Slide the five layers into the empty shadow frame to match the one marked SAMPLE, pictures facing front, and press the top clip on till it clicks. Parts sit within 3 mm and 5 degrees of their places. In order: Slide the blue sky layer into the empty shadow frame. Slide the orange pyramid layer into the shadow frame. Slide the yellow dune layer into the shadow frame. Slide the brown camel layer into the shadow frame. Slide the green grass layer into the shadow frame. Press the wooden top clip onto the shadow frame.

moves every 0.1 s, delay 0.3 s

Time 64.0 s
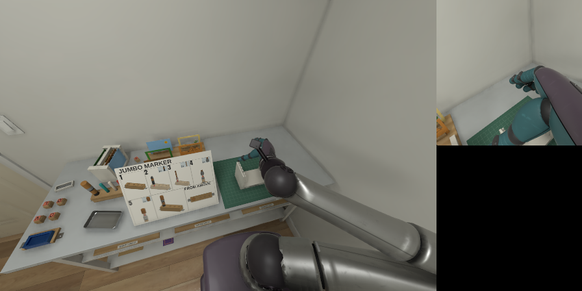C544 R531606352453566559567483572096t515488623i521606624m504606625r487607622l472604602e612584254

hold
Rm500498500
Ri498500500m500481499r500489501l500498501
Ri496500500m500456485r500458494l502476507
Ri495500500m502445462r502437467l506446496
Rm502458456r503449447l507439468
Ri498500500m502482468r502476456l505461455
Rr501496479l501489465
Rm500499494l500501483
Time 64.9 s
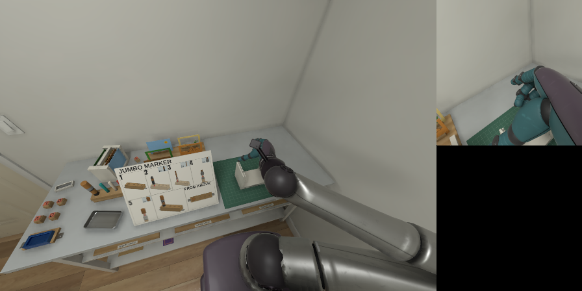C544 R531606352453566559567483572081t515488623i517606624m504562610r488563614l474578609e612584254

Rm500500496r500500498
R500497500r500501496l501500497
R500491500e500491500
R500482500r500500498e500482500
R499474500r500500499e500474500
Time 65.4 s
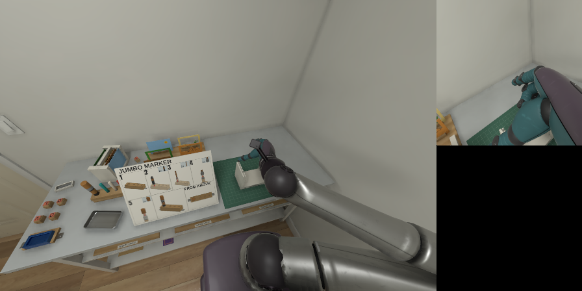C544 R531606352453566559567483572072t515488623i516605624m506544575r490539569l478539561e612584254

R499468499e499472500
R499468500e500472500
R500470500e500473500
R500472500e500473500
R499473500e500473500
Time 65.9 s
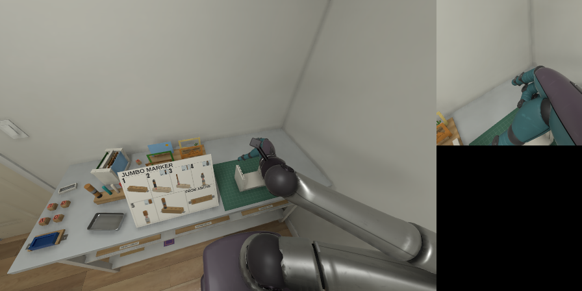C544 R531605352453566559567483572072t515488623i516605624m506544575r490540566l479539560e612585254

R499475500e500474500
R499480500e500476500
Re501483500
hold
hold
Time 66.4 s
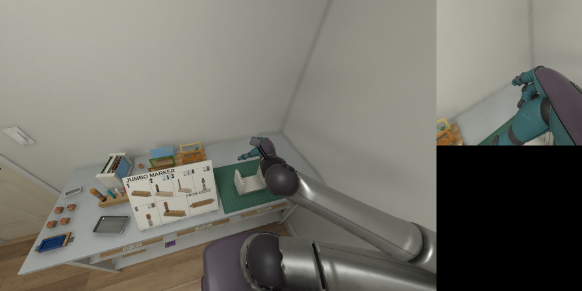C544 R531604352453566559567483572072t515488623i516605624m506544575r490540566l479539560e612584254

hold
hold
B499504499
B497513498
B495526497
R496499498 B493538495
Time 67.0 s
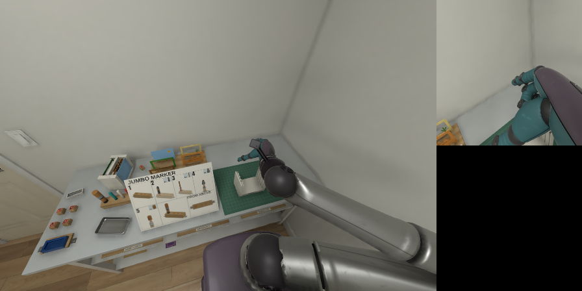C544 R531606352453566559567483573072t515488623i516605624m506544575r490540566l479539560e612584254

B491549493
B489556492
B488561491
B488562491
B488561491
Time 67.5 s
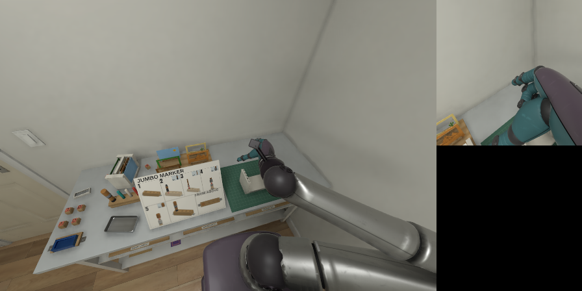C545 R530606352453566559567483573072t515488623i516605624m506544575r490540566l479539560e611583254

B489557491
B490551492
B492542494
B494530496
B497517498
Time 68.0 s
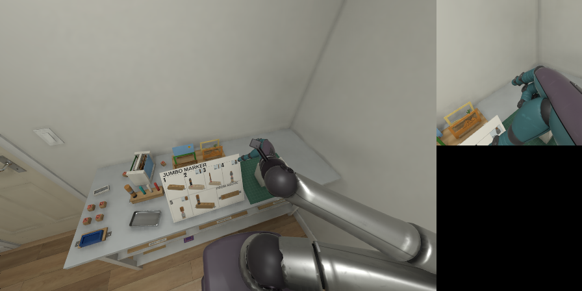C544 R531606352453566559567483572072t515488623i516605624m506544575r490540566l479539560e612584254

hold
hold
hold
hold
hold
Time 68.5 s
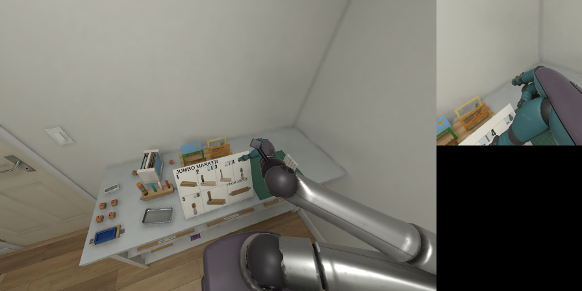C544 R531606352454566559567482572072t515488623i516605624m506544575r490540566l479539560e613584254

hold
hold
hold
R493500509501498499500t500509501i500491501e502500519
R486499520503496498500t500512501i500489501e503499539
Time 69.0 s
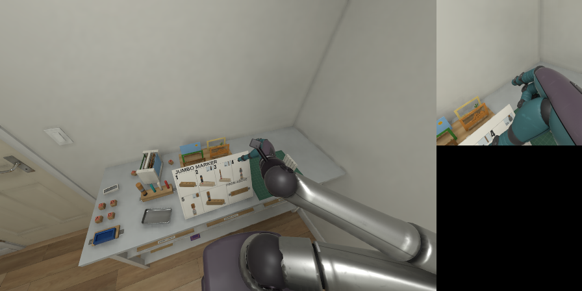C544 R531606352453566559567483572072t515488623i516605624m506544575r490540566l479539560e612584254

R476499535505493496500t500513501i500486501e499491556
R468500546507491494500t500512500i500487500e492482563
R461502551508488492500t500513500i500486500e483473561
R457504551508485490500t500513500i500488500e479474559
R457506546507482488500t500512500i500488500
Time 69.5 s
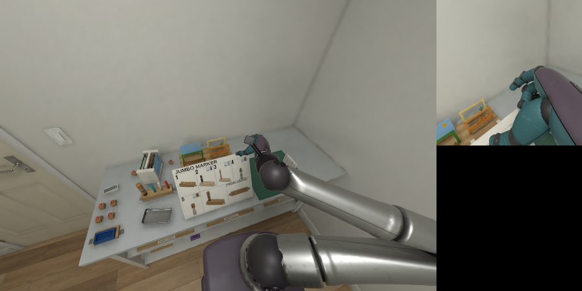C544 R526606360452565559562478575052t515501624i516592625m506544575r490540566l479539560e612583263

R459506540506481487500t500511500i500488500
R462506534505480487500t500509500i500488500
R464505528504480486500t500509500i500489500
R467504523502480486500t500509500i499496500
R469503519501480486500t500509500i500495500
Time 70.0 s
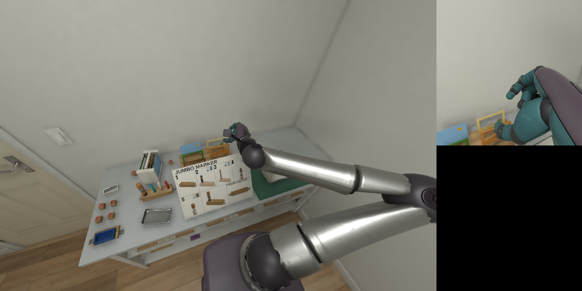C545 R509608379449568553539463584024t515519624i516572625m506544574r490540566l479539560e605574287

R472502516499481485500t500504499i500494499m500500499l500500499e477477513
R474502514497481484500t501516495i503479494m500500497r500500497l500500498e471470508
R477501513496483484500t500505499i500495499m500500499r500500499l500500499e464463504
R479501514495484483500t501516495i502487495m500500498r500500498l500500498e460463504
R481501515494486483500t499494502i498511503m500500502r500500501l500500501e464473512
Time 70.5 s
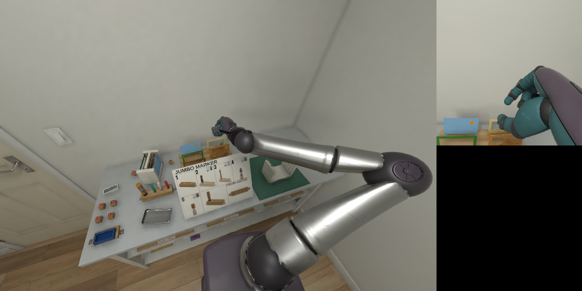C545 R497610387450576541509457590008t515530624i516562625m506544574r490540566l479539560e597569297

R483503518493487482500e473491525
R484508521493489480500e478506538
R484515524492491479500r500500501e476513545
R482523527492494478500t500499501
R481529530493497477500
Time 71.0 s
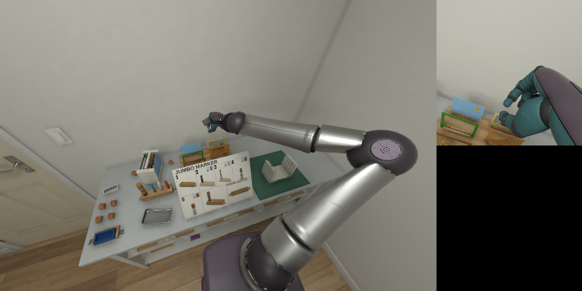C544 R488612395465591523476468592003t515534623i516560625m506544574r490540565l479539559e583557302

R477536533495499476500
R473541534497501476500
R468546533499503476500
R464549531502504476500
R460549526506504476500
